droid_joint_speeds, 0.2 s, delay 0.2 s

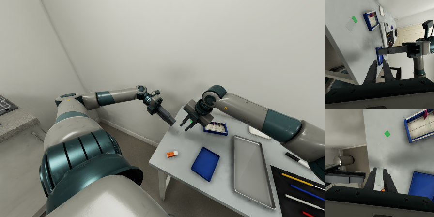R joints 85 -8 -85 87 -95 73 -92, 488 287 95, -4 36 -93, 10 -92 -37, 24. L joints -12 77 4 111 140 -63 8, 447 346 113, 13 -90 -40, 6 -40 91, 20. Torso joints 683. Base. Camera 113 67 568, 53 56 -63, 73 -68 0

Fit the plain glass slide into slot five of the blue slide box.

[0.00, 0.00, 0.00, 0.00, 0.00, 0.00, 0.00, 0.83, 0.11, -0.04, -0.11, 0.03, -0.06, 0.04, 0.05, 0.85, 0.000, 0.000, 0.000, 0.00]
